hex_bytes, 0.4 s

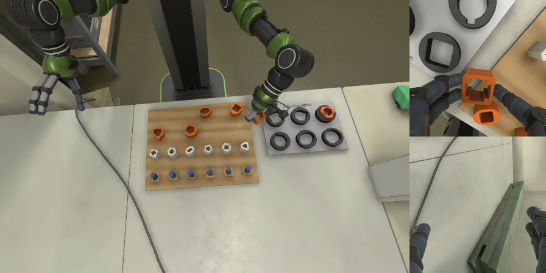R -436 487 282, -15 53 -84, -10 -85 -52, 126, tips 0 -75 146, 12 74 147, -12 74 147. L 156 661 329, 2 100 1, -81 2 -59, 37, tips 0 27 145, 12 -27 147, -12 -27 147. Base. Camera 742, -5 93 35, 100 6 0

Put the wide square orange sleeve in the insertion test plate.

8048007FD8008008000008008008008008008008008008008FA5808A07F88039EFD32800800800800800800800800800800800800
